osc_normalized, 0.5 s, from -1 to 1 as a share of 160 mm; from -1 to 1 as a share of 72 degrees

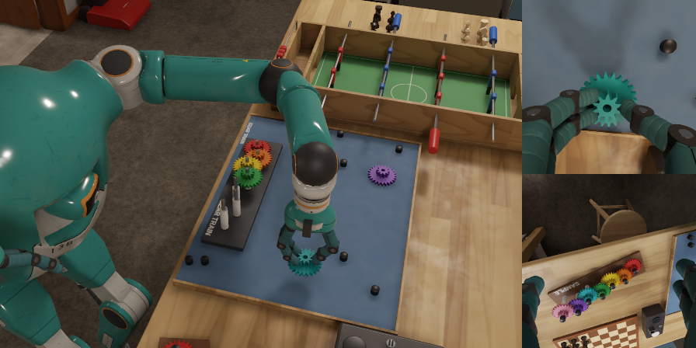R 334 -250 251, 16 23 -96, -17 96 20, 126, tips 0 -75 146, 12 74 147, -12 74 147. L 567 166 77, 0 0 -100, 94 34 0, 19, tips 0 19 146, 12 -18 147, -12 -18 147. Base. Camera 855 -462 952, -38 61 -70, 85 53 0

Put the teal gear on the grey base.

[0.000, 0.000, 0.000, 0.000, 0.000, 0.000, -1.00, 0.000, 0.000, 0.000, 0.000, 0.000, 0.000, 0.000, 0.000, 0.000, -0.578, 0.245, 0.290, 0.000, 0.000, 0.000, 0.94, 0.000, 0.000, 0.000, 0.000, 0.000, 0.000, 0.000, 0.000, 0.000, 0.000, 0.000, 0.000]
